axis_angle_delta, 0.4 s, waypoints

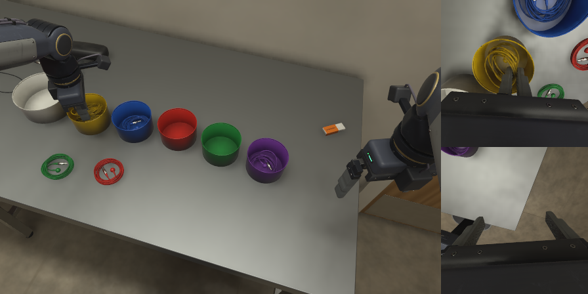R 463 -346 203, 0 0 -100, 38 -92 0, 109. L 551 316 58, 0 0 -100, -84 -55 0, 7. Camera 151 -139 679, 54 13 -83, 28 -96 4

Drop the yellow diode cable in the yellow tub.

right position: 0.0 0.0 0.0; rotation: 0.00 0.34 0.94 0.1
left position: 0.2 0.1 -3.0; gripper: 2.2
